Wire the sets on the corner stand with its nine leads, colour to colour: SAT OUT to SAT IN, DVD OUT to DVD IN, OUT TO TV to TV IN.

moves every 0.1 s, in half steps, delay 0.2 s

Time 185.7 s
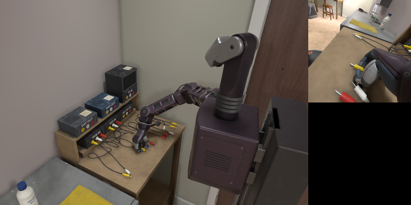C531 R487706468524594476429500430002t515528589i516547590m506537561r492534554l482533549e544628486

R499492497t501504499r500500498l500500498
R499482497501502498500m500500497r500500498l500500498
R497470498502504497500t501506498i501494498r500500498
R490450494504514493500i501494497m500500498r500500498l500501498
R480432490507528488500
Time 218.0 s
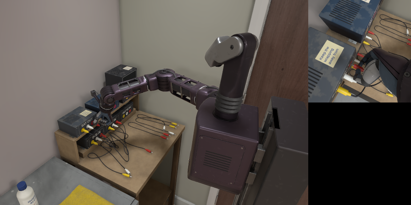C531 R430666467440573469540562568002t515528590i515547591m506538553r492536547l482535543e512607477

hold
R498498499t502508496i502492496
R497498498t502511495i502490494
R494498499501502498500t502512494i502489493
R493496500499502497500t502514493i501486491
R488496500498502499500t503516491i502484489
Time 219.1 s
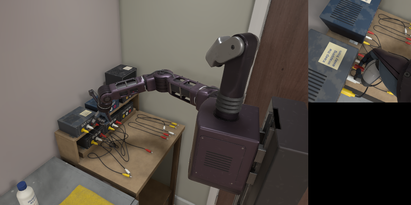C531 R429666468440575470544561566001t514529589i516547591m506538553r492536547l482535543e510607475

Rt505521486
hold
hold
hold
hold
R487498502
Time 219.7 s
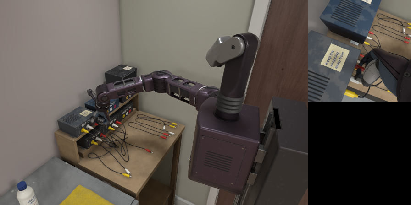C531 R427666468441575471547561564000t513530589i515547591m506538553r492536547l482535543e508607474

R486498503
R485498502
R487498502
R496498500
R505498496
R506498494
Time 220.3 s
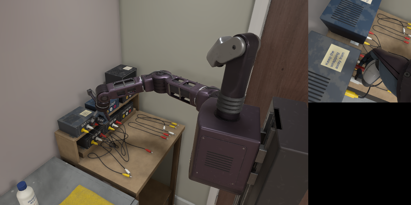C531 R427666469441575471547561564000t513530589i515547591m506538553r492536547l482535543e507608473

R505498496
Rt503521484i505479483
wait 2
R501498498t502512493i503488493
Rt501500500i500499500
Rt501498500i500502500
R499498497t501496500i500504500
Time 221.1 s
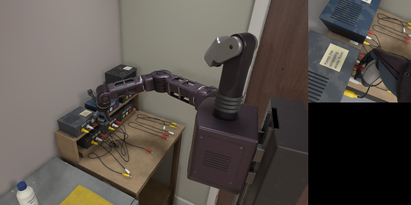C531 R428666468441575471546561564000t514530590i515547591m506538553r492536547l482535543e508607474

Rt500494500i499507500m500499502r500500501l500500501
Ri499508499m500499505r500500503l500499504
R505494499500498500500t500498501i499504500r500499503
R512490500500492500500m500500505r500498505
R523482500500484500500t500501500m500500505r500499503l501498503
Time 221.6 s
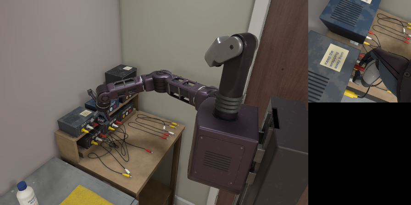C531 R428666468441575471546561564010t514523590i515555591m506537555r492536548l482534544e508607474

R533478499500472500500r500500503l501499503e536482526
R542478492503456499500r500500502e541480529
R546482481508440498500
R546490469513422498500l500500501
R540496461516410500500r500499501
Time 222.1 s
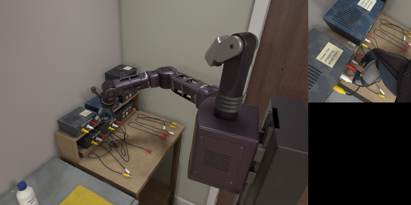C531 R434662468448575460533561572010t514523590i514556592m506537562r492535554l482533549e515604479

R531502456520404502500
R526502453520400505500e520496510
R524504452520398510500m499500501r500500501e518496509
R525508450518398513500e516502507
R526518448514396515500e515510506
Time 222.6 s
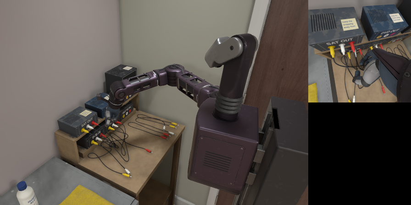C531 R445661458487583446467548581010t514524590i514556592m506537562r492534555l482532550e523603484

R525526450509398517500
R527534451506398517500
R528542449502396515500
R527546446501396514500
R526548448497398512500
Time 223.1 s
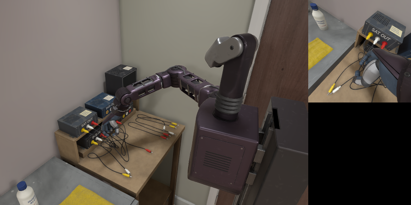C531 R453667446520589460408531525010t514524590i514556592m505537562r492534556l482533550e526607485

R528554449494398515500
R530560450488398516500e473552475
R527566455483408518500e473558470
R524570460480418518500e477564465
R520568470482438515500e483560466
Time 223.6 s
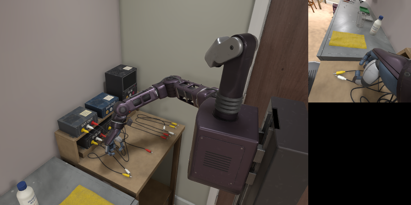C531 R460681434535592483422518440010t514524590i514556592m505537562r492534556l482533550e521618481

R514556480486458512500e486542473
R509536489493476508500e490526482
R504518493
hold
hold
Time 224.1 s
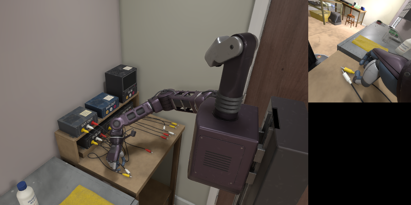C531 R464696427532594486460500409010t514524590i514556592m505537562r492534556l482533550e516631473

hold
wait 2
R513506494500498500500
R527512490500496500500
R541518485500496500500
R545520483500496500500
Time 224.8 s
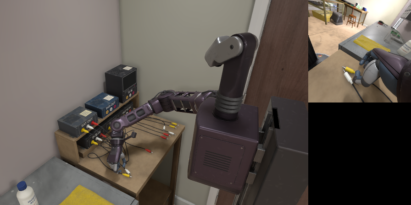C531 R466698427532594487461500408010t514524590i514556592m505537562r492534556l482533550e516632473

R540524484500496500500
R529524490500496500500
R514520492
R502514497
R484508504
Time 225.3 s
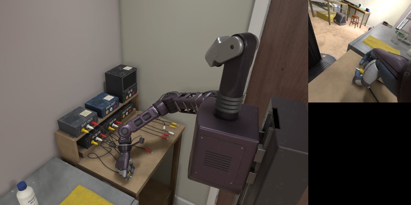C531 R475703424532594488464500407010t514524590i514556592m505537562r492534556l482533550e522634475

R471502510
R465500512
R466500510
R487502502
R508506495
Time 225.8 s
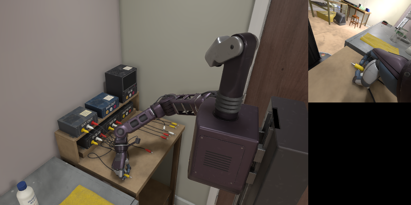C531 R469705426532594488464500407010t514524590i514556592m505537562r492534556l482533550e519636472

R513504494
R507502497
hold
hold
R501500498
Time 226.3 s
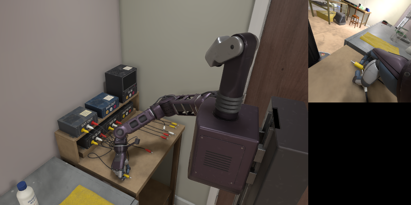C531 R470706426532594488464500407010t514523590i514556591m505537562r492534556l482533550e518637471

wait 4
R501502498
hold
hold
Rt500504500i501495500
hold
hold
Rt500502500i500495500
hold
Rt499497500i500495500
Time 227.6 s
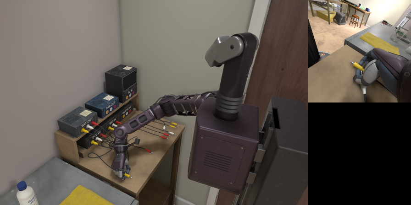C531 R470706426532594488464500407005t515527590i515551591m505537562r492534556l482533550e518637471

Rt500502499i501497498m500500499r500500499
Rt501508496i502493495m500500497r500500497l500500498
Rt501513494i502490493
Rt501510496i501493496m500500497l501500498
R499498497t501506498i500495498m501500497r500500498l501501498
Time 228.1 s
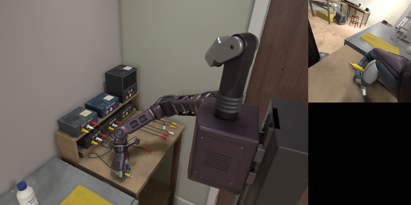C531 R470706426532594488465500407002t515527589i516547590m505537561r492534554l482533549e518637471

R499496497t501504499i499496499r500500498
R500490500m500500497r500500498l500500498
R500480500500502500500r500500498l500500498
R499466506504512498500m500500498r500500498e507472520
R495448516509526493500t501506498i501494497m500500498r500500498l500500498
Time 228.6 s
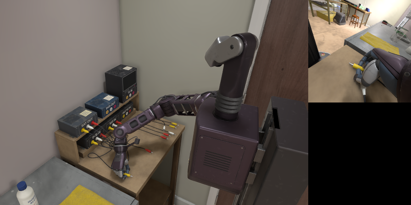C531 R470705426532594488464500407001t515528590i516548591m506537557r492534551l483533546e518637471

R494434529513546489500
R491428543518566485500i501493497m500501498r499501498l500501499
R489430554517584482500t501508497i501492496
R486436562513594482500t502509496i502491495e546436539
R486444566507600484500t502511495i502490494r500501499l500501499e548440533
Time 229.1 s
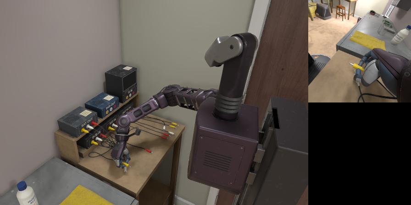C531 R468692432534593486438511423001t515529590i516548591m505537554r492534548l482533544e523626480

R488448567503604488500t502512494i502489493
R490452568500604493500t502513494i500487492r500501499
R491454567498604496500
R491454567497604498500i503488493r500501500
R490454564498604499500
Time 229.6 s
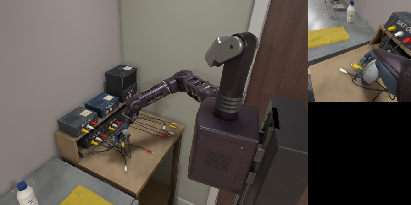C531 R465677449524590464403525499001t514529590i515547591m505538553r492535547l482535543e537612488

R489456566498606499500
R489460566499606502500
R490468564499604502500e491492499
R489476561497606501500e474492496
R487488557496602500500e456488492
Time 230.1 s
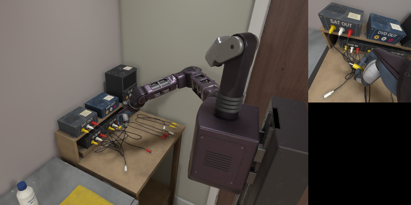C531 R461666467485589458441526577001t514529590i515547591m505538553r492536547l482535543e544608490

R483496555495596501500e446478489
R478504549495584501500e441468486
R472508544496568502500e439470482
R468512534497550501500e440478480
R467512524500532500500
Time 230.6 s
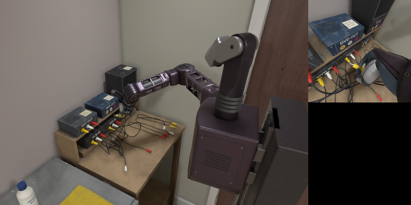C531 R456663483455587481520530593001t514529590i515547591m505538553r492536547l482535543e534604488

R472510516500520500500
R480508509500512500500
R491504504t503509496i502492495
Rt502505498i501495498e490488494
R500500496502500501500
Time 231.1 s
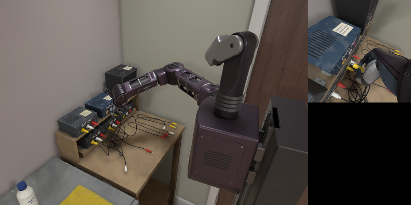C531 R448666490451587494546532583001t514529590i515547591m505538553r492536547l482535543e522602483

R500498496i500494497
hold
hold
R501498498
Re494490499
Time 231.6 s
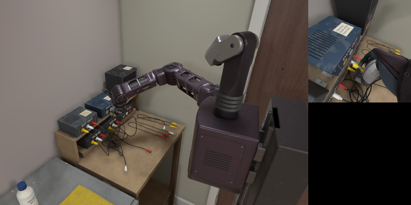C531 R448667490451587494546531583001t516529590i515548592m505538553r492536547l482535543e521602483

hold
hold
hold
hold
hold
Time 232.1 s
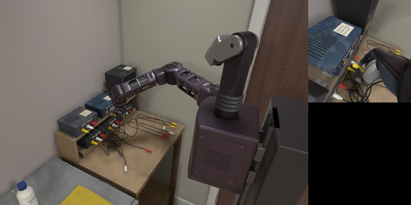C531 R447667490451587494546531583001t516529590i515548592m505538553r492536547l482535543e521601483

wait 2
R497496501501494498500
R493494503501490498500
R491494504500492500500
R491496504500494500500
R492498502
R494500499
